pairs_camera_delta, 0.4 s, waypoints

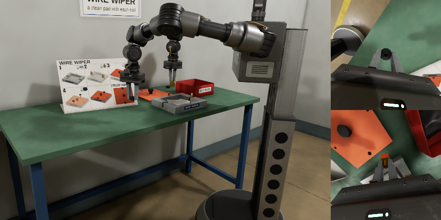R 45 -199 1763, -3 95 31, 95 -7 30, 13. L -156 -62 1297, -2 95 31, -92 -14 37, 27. Base. Camera 481, 2 -95 -31

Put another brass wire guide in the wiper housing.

R: position x=-28 y=+46 z=-147 rotation rx=+0.0 ry=-12.0 rz=-3.8 grip=-13 | L: position x=+0 y=-1 z=+0 grip=-27 | base forward=+0 left=+0 turn_left=+0.0
